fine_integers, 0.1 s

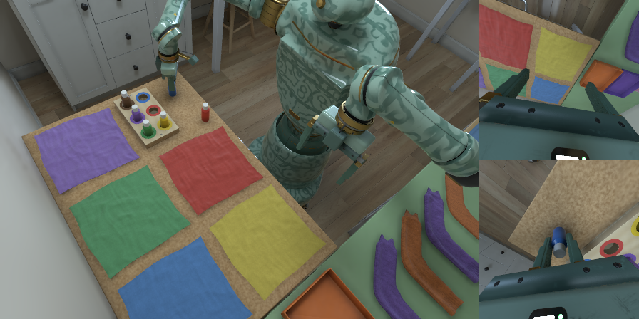R 502 -335 833, 0 0 -100, 61 80 0, 28. L 472 279 1084, 21 2 -98, -8 100 0, 110. Base. Camera 884 391 1636, -40 -35 -85, -77 63 11
50179,-33493,83313,10033,29733,16,2763,47151,27913,108360,-1125,29248,115,11000,0,0,0

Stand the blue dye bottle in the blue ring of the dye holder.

50233,-33496,85454,10018,29718,26,2393,47160,27902,108364,-1125,29249,115,11000,0,5,-3
